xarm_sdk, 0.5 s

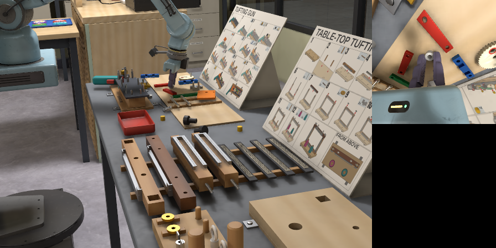R 570 -193 776, -18 10 -98, 50 87 0, 17. Base. Camera 188 -1858 1218, 23 91 -33, 96 -26 -4
arm.set_servo_cartesian([570.3, -193.1, 775.9, 179.9, -11.8, 150.0])
arm.set_gripper_position(196)
base.move(0.0, 0.0, 0.0)

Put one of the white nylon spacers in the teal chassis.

arm.set_servo_cartesian([519.6, -185.7, 842.6, 179.8, -12.1, 145.1])
arm.set_gripper_position(113)
